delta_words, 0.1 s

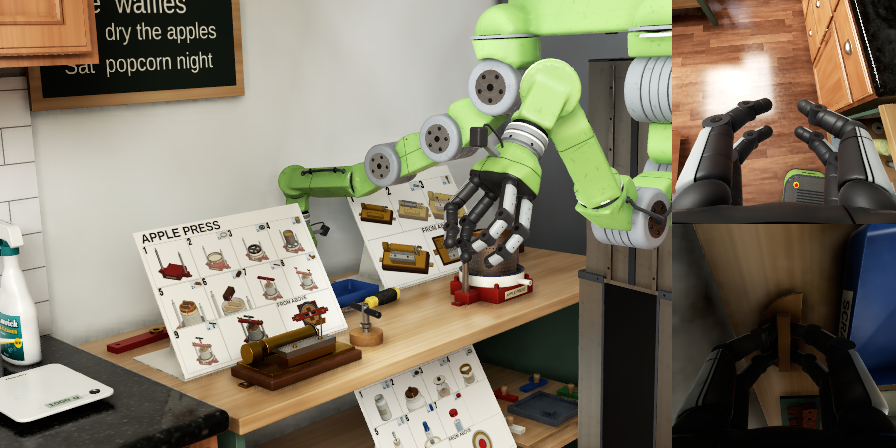R -109 564 2203, 0 100 0, 61 0 -80, 7, tips 18 -11 146, 18 12 146, -18 11 147, -18 -12 146. L 167 257 1147, -49 78 -38, -60 2 80, 27, tips 18 22 146, 18 -21 146, -18 -21 146, -18 21 147. Base. Camera 592, -1 19 98, 100 4 0

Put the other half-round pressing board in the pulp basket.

R up 11 close 7t500526485i500464477m500460473r500539475 L right 0 close 1t500500500i500500500m500500500r500500500 B500500500
